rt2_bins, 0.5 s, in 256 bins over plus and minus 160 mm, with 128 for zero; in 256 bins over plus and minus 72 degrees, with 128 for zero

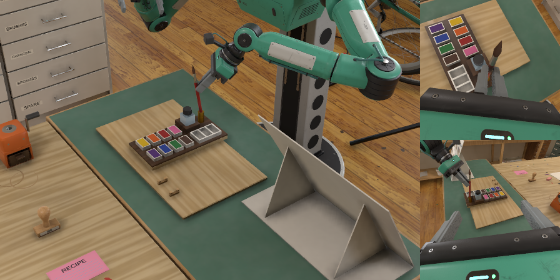R 528 -125 1075, 42 86 -31, 91 -37 19, 110. L 558 193 954, 49 -41 -77, -64 -77 0, 8. Camera 1593 1439 1975, -52 -61 -60, -76 65 0

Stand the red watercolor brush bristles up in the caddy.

0 128 128 128 128 128 128 0 122 133 123 123 121 128 254
